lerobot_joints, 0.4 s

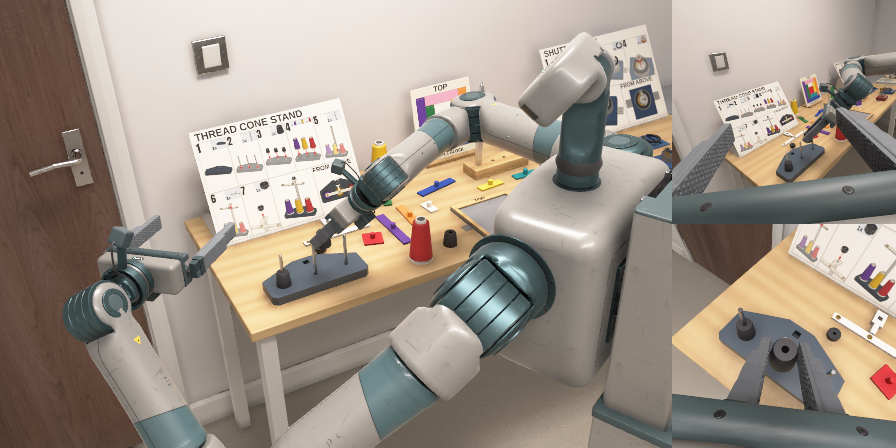R joints 83 27 -91 123 -139 91 91, 637 -55 136, 66 5 -75, 7 -100 0, 34. L joints 33 46 18 106 -63 83 -30, 556 340 395, 36 -93 -9, -93 -37 3, 128. Torso joints 629. Base. Camera -315 947 1019, 57 -63 -52, -76 -64 -6
{"right_j1.pos": 83.0, "right_j2.pos": 27.3, "right_j3.pos": -90.9, "right_j4.pos": 122.8, "right_j5.pos": -139.3, "right_j6.pos": 90.7, "right_j7.pos": 91.0, "right_grip.pos": 26, "left_j1.pos": 32.6, "left_j2.pos": 45.6, "left_j3.pos": 17.5, "left_j4.pos": 106.1, "left_j5.pos": -62.7, "left_j6.pos": 83.2, "left_j7.pos": -29.8, "left_grip.pos": 100, "t1.pos": 629.1, "forward.pos": 0.0, "left.pos": 0.0, "turn_left.pos": 0.0}

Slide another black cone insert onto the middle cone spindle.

{"right_j1.pos": 83.0, "right_j2.pos": 26.9, "right_j3.pos": -91.2, "right_j4.pos": 117.2, "right_j5.pos": -139.5, "right_j6.pos": 86.6, "right_j7.pos": 87.9, "right_grip.pos": 18, "left_j1.pos": 32.5, "left_j2.pos": 45.6, "left_j3.pos": 17.6, "left_j4.pos": 106.2, "left_j5.pos": -62.7, "left_j6.pos": 83.2, "left_j7.pos": -29.8, "left_grip.pos": 100, "t1.pos": 629.7, "forward.pos": 0.0, "left.pos": 0.0, "turn_left.pos": 0.0}
